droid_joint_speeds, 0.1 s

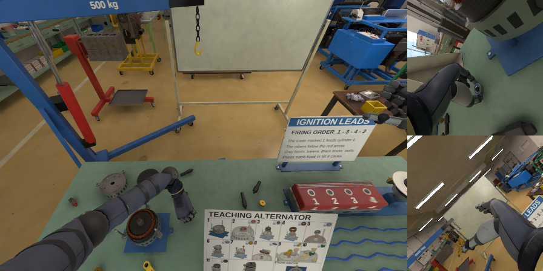R joints -18 31 54 137 71 -37 69, 418 -407 1401, 77 63 6, 60 -76 25, 96, tips 15 -12 123, 21 106 124, 4 106 125, -13 107 122, -28 104 102. L joints 33 16 -61 59 79 -86 -149, 389 58 816, 5 -36 -93, 99 13 0, 16, tips 15 -24 125, 15 -68 126, 6 -44 74, -10 -40 66, -21 -39 60. Torso joints 891. Base. Camera 130 -3 1603, 70 -2 -72, -3 -100 0

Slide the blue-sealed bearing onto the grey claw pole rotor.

[0.00, 0.00, 0.00, 0.00, 0.00, 0.00, 0.00, 0.00, 0.000, 0.000, 0.000, 0.000, 0.000, 0.000, 0.000, 0.000, 0.000, 0.000, 0.000, 0.000, 0.000, 0.000, 0.000, 0.00, 0.00, 0.00, 0.00, 0.00, 0.00, 0.00, 0.99, 0.001, -0.041, -0.010, 0.001, 0.033, -0.010, 0.000, 0.000, -0.010, 0.000, 0.000, 0.000, 0.002, 0.010, -0.012, 0.000, 0.000, 0.000, 0.00]
